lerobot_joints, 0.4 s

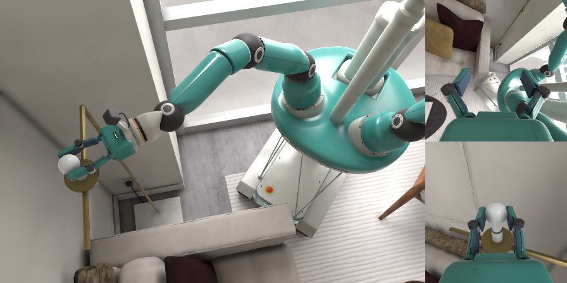R joints 4 34 53 68 -21 92, 770 -430 1393, 91 -42 4, -42 -91 0, 40. L joints 28 -9 87 36 94 118, 367 289 1335, 36 -72 -60, -67 -64 38, 96. Torso joints 580. Camera 800 -41 2063, -33 -23 -91, -56 83 -1
{"right_j1.pos": 3.5, "right_j2.pos": 34.2, "right_j3.pos": 53.1, "right_j4.pos": 67.6, "right_j5.pos": -20.7, "right_j6.pos": 91.8, "right_grip.pos": 42, "left_j1.pos": 27.8, "left_j2.pos": -8.9, "left_j3.pos": 86.6, "left_j4.pos": 35.8, "left_j5.pos": 94.5, "left_j6.pos": 117.8, "left_grip.pos": 100, "t1.pos": 580.4}

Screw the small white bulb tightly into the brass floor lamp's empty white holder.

{"right_j1.pos": -2.4, "right_j2.pos": 44.7, "right_j3.pos": 38.0, "right_j4.pos": 74.8, "right_j5.pos": -41.9, "right_j6.pos": 81.1, "right_grip.pos": 32, "left_j1.pos": 27.8, "left_j2.pos": -9.0, "left_j3.pos": 86.7, "left_j4.pos": 35.9, "left_j5.pos": 94.5, "left_j6.pos": 117.7, "left_grip.pos": 100, "t1.pos": 580.4}
